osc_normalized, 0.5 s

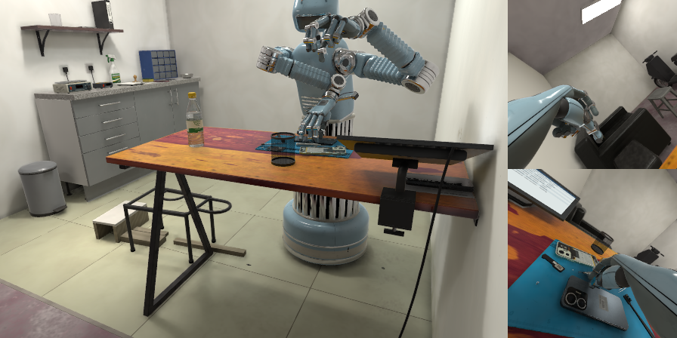R 371 245 748, -1 8 -100, 99 17 0, 16, tips 21 104 115, 25 136 127, 6 137 127, -17 183 112, -35 168 90. L 599 400 1063, 50 4 -87, -86 -7 -50, 40, tips 16 -61 127, 26 -117 127, 7 -118 127, -9 -63 72, -20 -61 62. Camera 1383 1036 1067, -61 -72 -33, -76 65 -3

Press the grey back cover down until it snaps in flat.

[0.009, -0.033, 0.101, -0.014, -0.006, 0.001, 0.42, -0.025, -0.245, 0.073, 0.000, -0.145, 0.000, 0.000, -0.147, 0.000, 0.038, -0.422, 0.063, 0.044, -0.294, 0.106, 0.000, 0.000, 0.000, 0.000, 0.000, 0.000, 0.26, 0.000, 0.000, 0.000, 0.000, 0.000, 0.000, 0.000, 0.000, 0.000, 0.000, 0.000, 0.000, 0.000, 0.000, 0.000]
